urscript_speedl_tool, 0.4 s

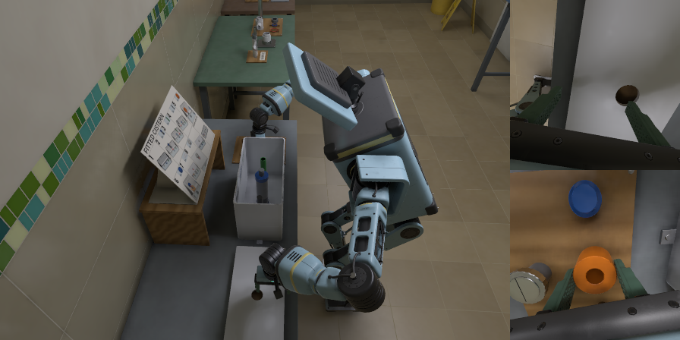R -25 1222 1404, 0 100 0, 8 0 -100, 57. L 15 1192 608, -1 100 1, -100 -1 8, 98. Base. Camera 1264, -3 70 71, 100 4 0

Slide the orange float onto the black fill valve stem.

speedl(in_tool([0.000, 0.001, -0.104, 0.01, 0.00, 0.00]), a=5) # right
rq_move(131) # right
speedl(in_tool([0.000, 0.000, 0.000, 0.00, 0.00, 0.00]), a=5) # left
rq_move(29) # left
set_base([0.000, 0.000, 0.000])
